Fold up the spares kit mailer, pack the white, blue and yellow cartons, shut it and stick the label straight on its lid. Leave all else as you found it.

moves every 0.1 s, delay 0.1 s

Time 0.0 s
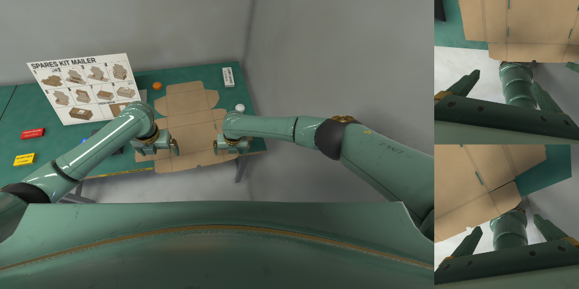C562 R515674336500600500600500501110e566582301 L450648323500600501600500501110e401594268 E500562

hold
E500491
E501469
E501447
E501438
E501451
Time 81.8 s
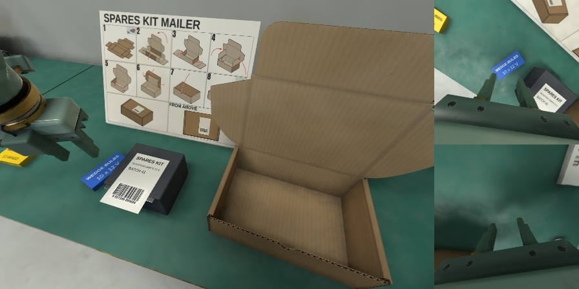C547 R602578325500600500600500500044e632534260 L434566310495597524599501516044e373527265 E500547

R509498504501502500540
R525492512504506500540
R538488518506508499528
R542487519507509499500
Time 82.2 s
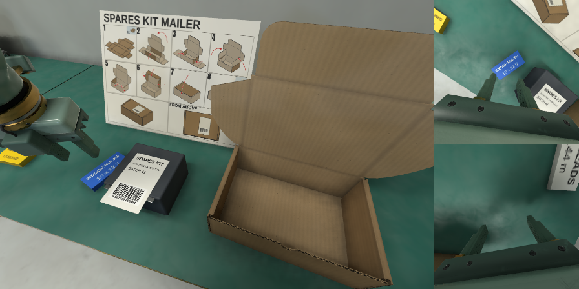C547 R609576328500600503600500495092e632534259 L434566310495597524599501516044e373527265 E500547

R542487519507510498500
R542487519507510498500
R542486520507509498500
R542487520507509498500
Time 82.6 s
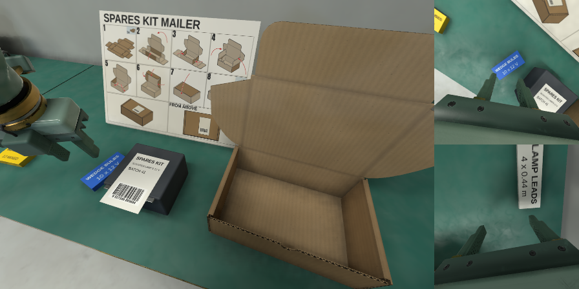C547 R626571336503599512598500481092e632533259 L434566310495597524599501516044e373527265 E500547

R539490518507509498500
R533498515506508499500
R523510511505505499500
R511526505
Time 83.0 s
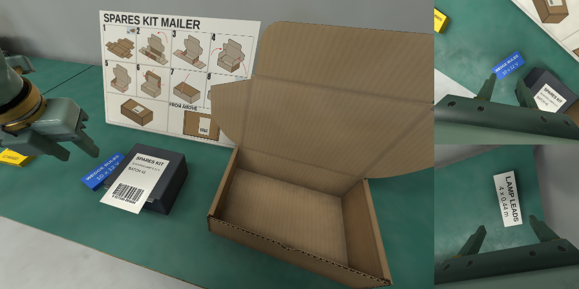C547 R641568343505598520595501470092e631533263 L434566310495597524599501516044e373527265 E500547

R504527501501501499500
R500515500
hold
hold
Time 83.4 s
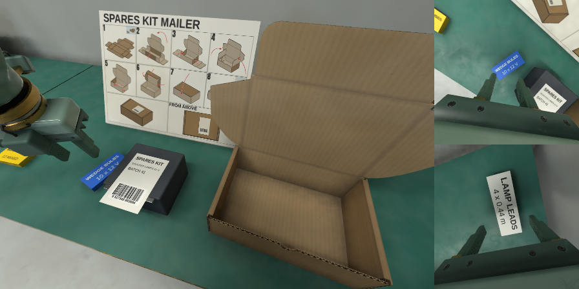C547 R643577344507598521595500469092e631536262 L434566310495597524599501516044e372527265 E500547

R500500499
R503503505
R506508516e491498517
R507513522
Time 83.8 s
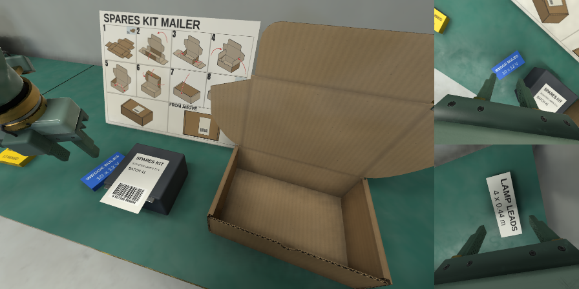C547 R644578346507598521595500469092e631536263 L434566310495597524599501516044e373527265 E500547

R507517519
R505519511
R502520504
R500515501
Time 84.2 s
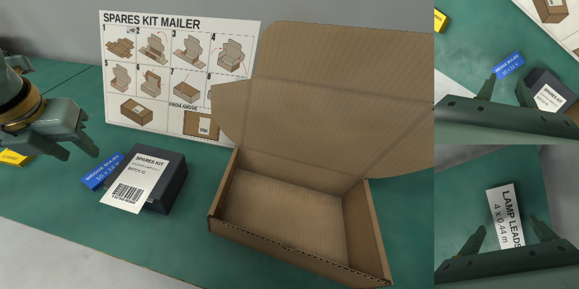C547 R646585353506598521595500469092e626537271 L434566310495597524599501516044e373527265 E500547

R500507500
hold
hold
R500500499500500500460
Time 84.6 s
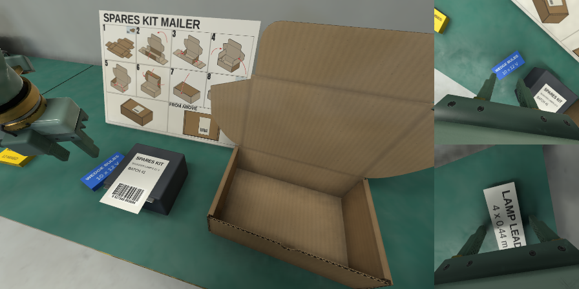C547 R646588353507598521595500469092e626539271 L434566310495597524599501516044e373527265 E500547

R500500499500500500460
R500499499500500500460
R500499500500500500460
R500499500500500500490
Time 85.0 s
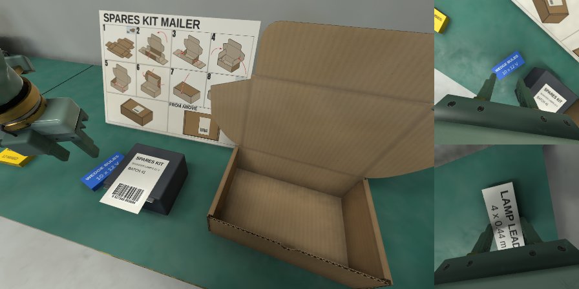C547 R646588353507598521595500469054e626539271 L434566310495597524599501516044e373527265 E500547

R500499500500500500490
R500499499500500500490
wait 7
R500477499
R499455499
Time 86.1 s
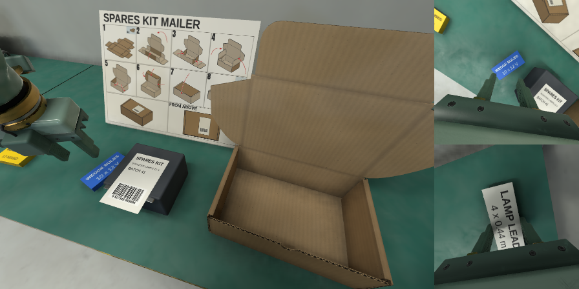C547 R646588353507598521595500469054e626539271 L434566310495597524599501516044e373527265 E500547

R499443499
R498445499
R492448495
R483451489
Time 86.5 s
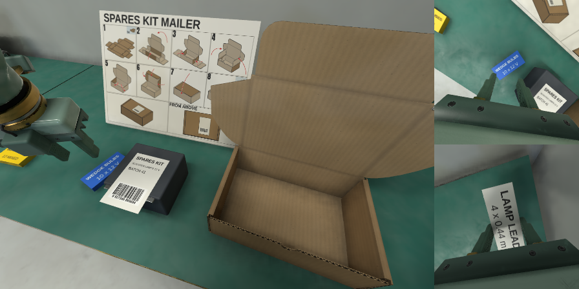C547 R646568352506598521595500469054e624531273 L434566310495597524599501516044e373527265 E500547

R476454484
R473457482500500500500
R470460480
R468461479
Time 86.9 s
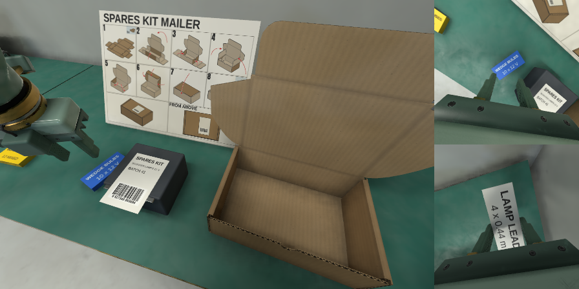C547 R637549347507597522595500469054e626524269 L434566310495597524599501516044e373527265 E500547

R465463477
R463467476
R461472474
R459477473
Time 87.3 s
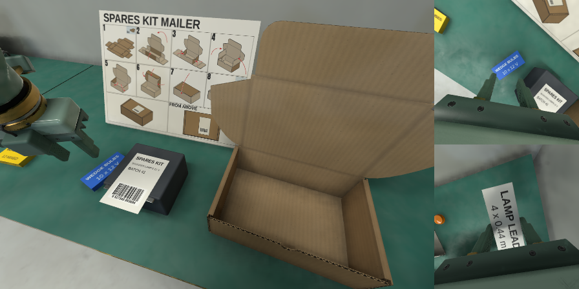C547 R623534338507597522595500469054e627518264 L434566310495597524599501516044e373527265 E500547

R457484471
R458491472
R473496482
R489499493
